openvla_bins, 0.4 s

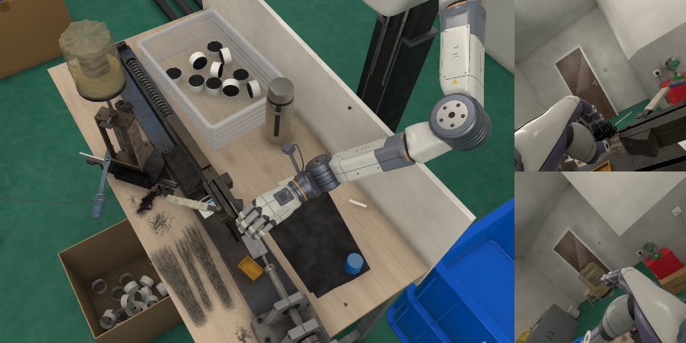R -211 -446 1112, 25 86 -45, -96 17 -22, 96, tips 15 -12 123, 21 106 124, 4 106 125, -13 107 122, -28 104 102. L -27 125 1145, -60 63 49, 57 -9 82, 17, tips 16 -30 124, 21 -62 125, 4 -62 125, -13 -57 122, -27 -58 110. Camera 1163, 1 -55 -84

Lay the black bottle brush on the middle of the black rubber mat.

128 128 128 128 128 128 255 128 128 128 128 128 128 128 128 128 128 128 128 128 128 128 134 115 111 128 128 128 6 127 127 128 128 128 128 128 128 128 128 128 128 128 128 128
